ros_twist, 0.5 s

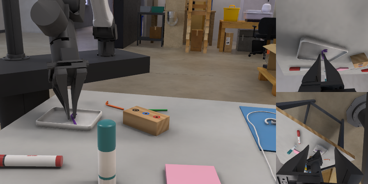R 291 -208 150, 41 18 -90, -85 44 -29, 75. L 439 -31 18, 54 -15 -83, 27 96 1, 9. Camera 974 -277 247, -74 60 -30, 62 78 2

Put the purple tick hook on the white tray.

right_twist: {linear: {x: 0.000, y: 0.000, z: 0.000}, angular: {x: 0.00, y: 0.00, z: 0.00}}
right_gripper: {position: 0.075}
left_twist: {linear: {x: -0.010, y: -0.005, z: 0.103}, angular: {x: -0.04, y: -0.03, z: -0.01}}
left_gripper: {position: 0.052}
